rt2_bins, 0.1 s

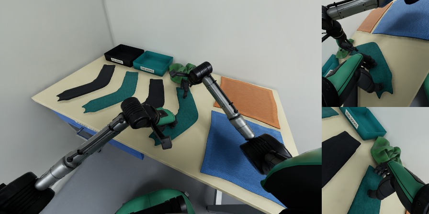R 589 -289 816, 0 0 -100, 96 -27 0, 59, tips 15 10 124, 21 84 126, 4 84 125, -12 85 122, -27 87 109. L 373 -117 822, 2 0 -100, -43 90 -1, 60, tips 15 -9 124, 21 -84 125, 4 -84 125, -12 -85 122, -28 -87 109. Base. Head -15 40. Camera 155 -22 1249, 62 -20 -76, -26 -97 4

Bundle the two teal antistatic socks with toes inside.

0 128 128 128 128 128 128 95 129 127 128 128 128 128 128 128 128 128 128 128 128 128 128 129 128 127 127 126 128 95 128 128 128 128 128 128 128 128 128 128 128 128 128 128 128 128 128 128 128 128
